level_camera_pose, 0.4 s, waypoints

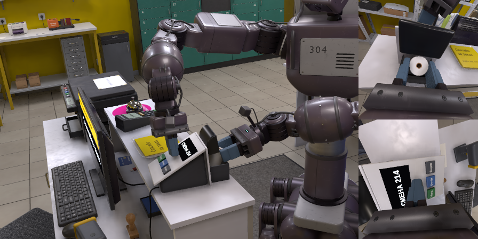R -57 486 964, 8 97 -25, -95 0 -30, 0. L 82 513 994, -94 27 -21, -22 -1 97, 38. Camera 585, -3 38 93, 100 8 0
R486621491508597475405500470000 L521628499406527479478499597038

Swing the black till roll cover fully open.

R486628491508597476405501470000 L521629498404515478477499597035
